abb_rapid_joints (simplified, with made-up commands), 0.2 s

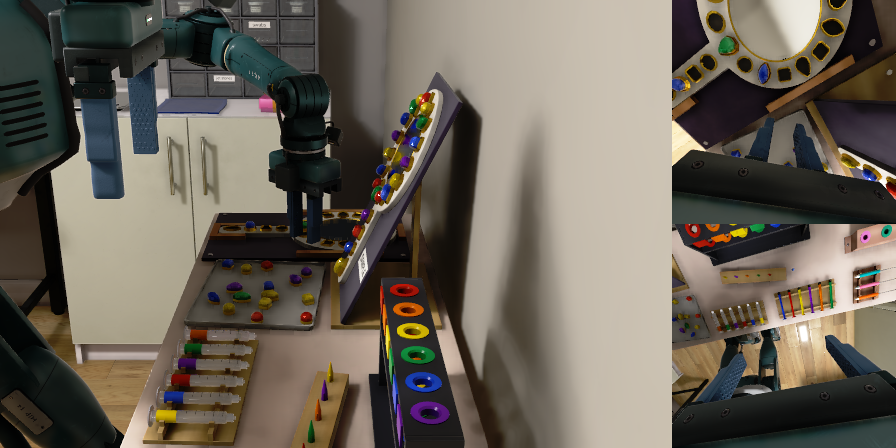R joints 134 72 -98 124 -58 110 -123, 301 -294 1121, 0 0 -100, 0 -100 0, 110. L joints 85 54 -97 111 -97 80 103, 422 227 858, 0 0 -100, 71 -70 0, 28. Torso joints 363. Base. Camera 458 -885 1290, 1 94 -35, 100 -1 1
T_ROB_R: MoveAbsJ [134.4,71.8,-98.0,124.0,-58.3,110.1,-123.1], v10, fine, tool0;
T_ROB_R: g_MoveTo 110.0;
T_ROB_L: MoveAbsJ [84.9,53.7,-97.3,111.0,-97.0,80.3,103.4], v10, fine, tool0;
T_ROB_L: g_MoveTo 28.0;
Set_torso [362.9];
Set_base [0.0,0.0,0.0];

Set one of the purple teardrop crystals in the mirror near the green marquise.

T_ROB_R: MoveAbsJ [134.4,71.8,-98.0,124.0,-58.4,110.0,-123.1], v10, fine, tool0;
T_ROB_L: MoveAbsJ [84.0,47.1,-97.7,111.8,-98.4,80.2,111.5], v300, fine, tool0;
